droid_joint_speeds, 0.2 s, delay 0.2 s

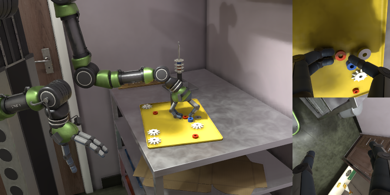R joints 4 -35 140 0 -110 1, 304 -239 904, 57 -6 -82, 82 -7 57, 126, tips 0 -75 146, 12 74 147, -12 74 147. L joints 8 0 95 13 -48 162, 562 265 807, 14 -1 -99, 99 -9 14, 30, tips 0 24 130, 12 -23 131, -12 -23 131. Torso joints 660. Base. Camera 699 -939 1435, -24 89 -39, 97 22 -7

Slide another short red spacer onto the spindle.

[0.00, 0.00, 0.00, 0.00, 0.00, 0.00, 0.00, 0.000, 0.000, 0.000, 0.000, 0.000, 0.000, 0.000, 0.000, 0.000, 0.00, 0.00, 0.00, 0.00, 0.00, 0.00, 0.87, 0.000, -0.044, -0.001, 0.000, 0.037, -0.003, 0.000, 0.039, -0.003, 0.000, 0.000, 0.000, 0.00]
